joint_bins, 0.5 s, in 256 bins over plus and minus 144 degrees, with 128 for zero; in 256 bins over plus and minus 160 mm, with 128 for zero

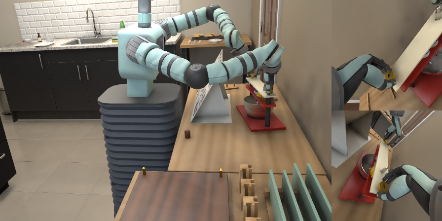R joints 64 49 -36 69 125 -96 -22, 585 -218 182, 0 0 -100, 25 97 0, 31, tips 13 17 105, 20 61 106, 5 61 105. L joints 107 40 -99 99 85 -75 114, 543 35 178, 0 1 -100, -100 -1 0, 21, tips 13 -21 104, 20 -54 106, 6 -55 105. Torso joints 267. Base. Camera 391 -1502 605, -17 91 -36, 98 16 -7

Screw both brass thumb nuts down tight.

127 129 128 130 126 130 130 22 128 131 128 128 124 128 128 124 128 128 129 128 129 127 129 127 18 128 128 128 128 128 128 128 128 128 128 128 128 128
